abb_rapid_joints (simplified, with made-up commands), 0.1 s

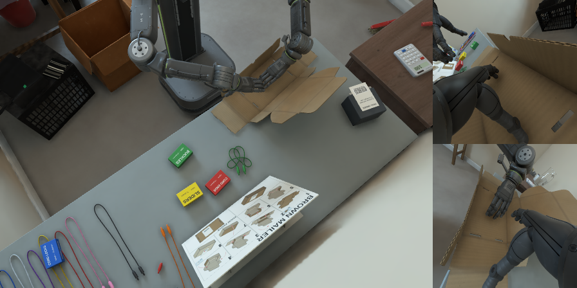R joints 77 42 -74 82 102 -66 -39, 576 -142 879, -2 0 -100, 29 96 0, 81, tips 12 -31 89, 18 110 90, 3 111 90, -11 111 88, -26 106 69. L joints 65 24 -69 70 96 -69 -58, 561 38 787, 0 -1 -100, 6 100 -1, 81, tips 15 27 92, 19 -110 90, 7 -103 95, -11 -111 87, -26 -105 69. Torso joints 622. Base. Camera 981 -598 1939, -26 21 -94, 60 80 1
T_ROB_R: MoveAbsJ [77.2,42.0,-74.4,81.8,102.3,-65.8,-38.5], v10, fine, tool0;
T_ROB_R: g_MoveTo 80.6;
T_ROB_R: Set_thumb [12.4,-31.3,89.1];
T_ROB_R: Set_index [17.8,110.2,89.6];
T_ROB_R: Set_middle [3.0,110.6,90.4];
T_ROB_R: Set_ring [-10.5,111.2,87.5];
T_ROB_R: Set_little [-26.1,105.8,69.0];
T_ROB_L: MoveAbsJ [65.1,23.8,-68.6,69.7,96.2,-69.0,-57.7], v10, fine, tool0;
T_ROB_L: g_MoveTo 80.6;
T_ROB_L: Set_thumb [14.9,26.9,92.4];
T_ROB_L: Set_index [18.5,-110.3,89.8];
T_ROB_L: Set_middle [7.5,-102.9,95.3];
T_ROB_L: Set_ring [-10.7,-111.0,87.3];
T_ROB_L: Set_little [-26.3,-105.4,69.2];
Set_torso [622.2];
Set_base [0.0,0.0,0.0];

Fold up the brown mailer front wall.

T_ROB_R: MoveAbsJ [72.8,37.7,-75.7,72.9,101.8,-62.1,-46.6], v400, fine, tool0;
T_ROB_R: Set_thumb [12.3,-31.5,89.0];
T_ROB_R: Set_index [18.0,109.9,90.0];
T_ROB_R: Set_ring [-10.5,111.1,87.6];
T_ROB_R: Set_little [-26.9,105.9,69.5];
T_ROB_L: MoveAbsJ [66.6,24.2,-69.7,69.2,94.1,-65.3,-49.6], v100, fine, tool0;
T_ROB_L: Set_thumb [13.3,29.1,90.7];
T_ROB_L: Set_index [17.9,-110.4,89.8];
T_ROB_L: Set_middle [7.4,-106.8,93.1];
T_ROB_L: Set_ring [-10.6,-110.6,87.2];
Set_torso [623.5];
Set_base [0.1,0.0,0.0];
